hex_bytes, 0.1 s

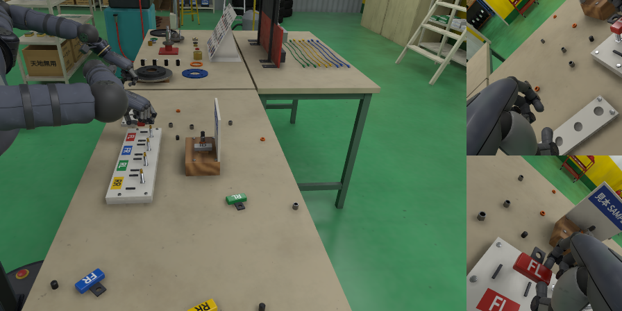R -287 541 1050, 6 100 0, 99 -6 10, 10, tips 17 29 107, 18 63 108, 6 45 63, -10 43 56, -22 41 51. L -398 498 1287, 6 100 0, -100 6 2, 14, tips 18 -26 106, 18 -67 108, 6 -44 74, -10 -40 66, -21 -39 59. Base. Camera 621, 2 52 85, 100 -3 0

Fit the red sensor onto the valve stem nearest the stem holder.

800800800800800800FFF800800800800800800800800800800800800800800800800800800800800800D99800800800800800800800800800800800800800800800800800800
